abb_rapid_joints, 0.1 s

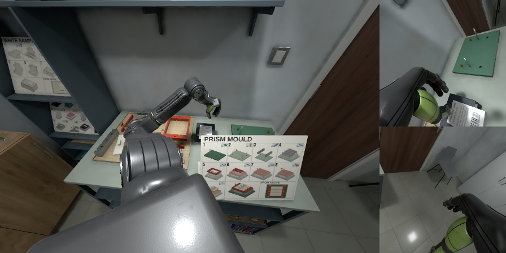R joints 128 92 -82 125 -85 97 -147, 330 -379 1210, 0 0 -100, 100 1 0, 96, tips 15 -12 123, 21 106 124, 4 106 125, -13 107 122, -28 104 102. L joints -16 56 42 118 55 -82 15, 380 509 1018, 8 4 -100, -97 -24 -8, 22, tips 15 -29 124, 23 -65 125, 6 -65 125, -10 -40 66, -21 -39 60. Torso joints 457. Base. Head 66 43. Camera 54 76 1432, 30 67 -68, 91 -41 0
T_ROB_R: MoveAbsJ [127.9,92.2,-82.3,125.0,-84.9,96.7,-147.2], vmax, fine, tool0;
T_ROB_R: g_MoveTo 96.0;
T_ROB_R: Set_thumb [15.0,-12.0,123.1];
T_ROB_R: Set_index [21.1,105.7,124.2];
T_ROB_R: Set_middle [4.0,106.3,125.3];
T_ROB_R: Set_ring [-12.5,106.7,121.6];
T_ROB_R: Set_little [-28.1,104.4,102.2];
T_ROB_L: MoveAbsJ [-16.3,56.3,42.0,117.7,55.2,-82.3,14.6], vmax, fine, tool0;
T_ROB_L: g_MoveTo 21.7;
T_ROB_L: Set_thumb [15.1,-28.6,124.0];
T_ROB_L: Set_index [23.4,-65.2,125.0];
T_ROB_L: Set_middle [6.2,-65.4,125.1];
T_ROB_L: Set_ring [-9.9,-40.3,66.1];
T_ROB_L: Set_little [-21.4,-38.7,59.8];
Set_torso [457.3];
Set_base [0.0,0.0,0.0];
Set_head [65.9,43.1];

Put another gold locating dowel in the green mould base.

T_ROB_L: MoveAbsJ [-22.5,49.4,55.1,124.3,58.4,-89.0,9.3], vmax, fine, tool0;
T_ROB_L: g_MoveTo 21.8;
T_ROB_L: Set_index [23.4,-65.1,125.0];
T_ROB_L: Set_ring [-10.0,-40.6,65.8];
T_ROB_L: Set_little [-21.2,-38.6,59.9];
